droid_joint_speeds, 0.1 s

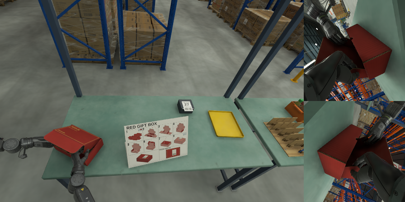R joints 39 54 -63 118 -8 -27 -11, 519 -151 115, 95 -11 -31, 11 99 0, 0, tips 18 45 121, 21 58 125, 4 56 124, -13 54 121, -27 55 109. L joints 73 46 -100 106 -33 -17 28, 548 69 115, 94 -15 -30, 16 99 1, 0, tips 15 -34 123, 21 -46 124, 3 -46 124, -12 -46 122, -27 -49 109. Torso joints 314. Base. Camera 196 -574 1014, 69 13 -71, 28 -96 9

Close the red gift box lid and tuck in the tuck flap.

[0.00, 0.00, 0.00, 0.00, 0.00, 0.00, 0.00, 1.00, 0.000, 0.000, 0.000, 0.000, 0.000, 0.000, 0.000, 0.000, 0.000, 0.000, 0.000, 0.000, 0.000, 0.000, 0.000, 0.15, 0.12, -0.14, 0.15, 0.14, 0.13, -0.03, 1.00, -0.005, 0.055, 0.015, 0.005, -0.040, 0.015, -0.005, -0.020, 0.005, -0.001, -0.010, 0.005, 0.000, 0.000, 0.000, 0.000, 0.000, 0.000, 0.00]
